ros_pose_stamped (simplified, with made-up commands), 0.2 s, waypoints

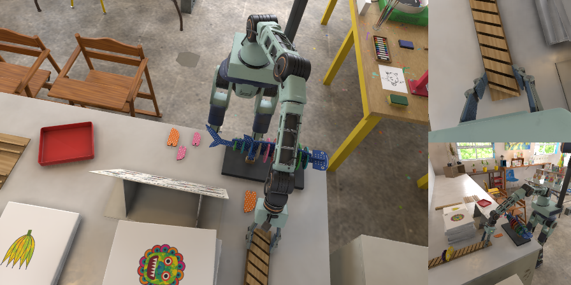R 800 112 34, 42 0 -91, -1 -100 -1, 67. Base. Camera 1120 -94 1100, -55 -1 -83, -15 98 9
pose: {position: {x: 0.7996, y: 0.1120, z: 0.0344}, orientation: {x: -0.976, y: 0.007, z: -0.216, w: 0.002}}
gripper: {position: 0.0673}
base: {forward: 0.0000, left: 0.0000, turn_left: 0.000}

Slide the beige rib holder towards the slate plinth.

pose: {position: {x: 0.7990, y: 0.1128, z: 0.0351}, orientation: {x: -0.976, y: 0.007, z: -0.219, w: 0.002}}
gripper: {position: 0.0560}
base: {forward: 0.0000, left: -0.0002, turn_left: 0.000}
